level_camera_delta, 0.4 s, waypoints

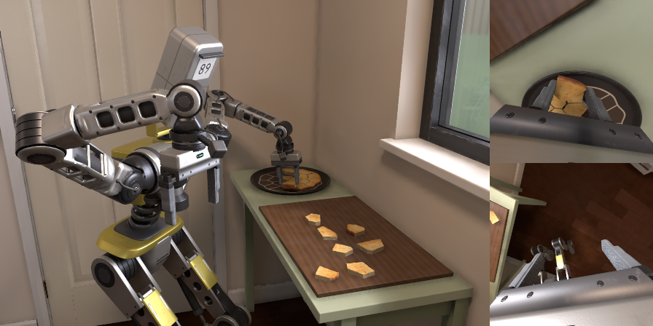R -105 333 769, 0 100 0, -58 0 -81, 110. L 163 594 1611, 13 99 2, -91 11 41, 55. Base. Camera 650, -1 31 95, 100 2 0

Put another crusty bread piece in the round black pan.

R500500500 L454510547498486499498
